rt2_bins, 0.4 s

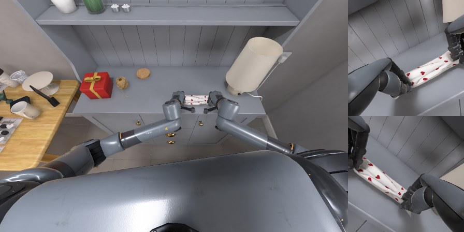R 482 -275 920, 22 -3 -98, 97 -14 22, 0, tips 16 40 124, 24 51 125, 6 49 126, -13 48 121. L 506 -115 919, 18 -27 -95, -97 13 -22, 0, tips 16 -41 124, 24 -50 125, 6 -51 126, -13 -48 121. Base. Camera 114 -8 1504, 47 -6 -88, -13 -99 0

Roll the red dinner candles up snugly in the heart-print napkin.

0 125 128 121 128 127 128 254 128 128 128 128 128 128 128 128 128 128 128 128 126 129 121 128 127 128 255 128 128 128 128 128 128 128 128 128 128 128 128 128 128 128
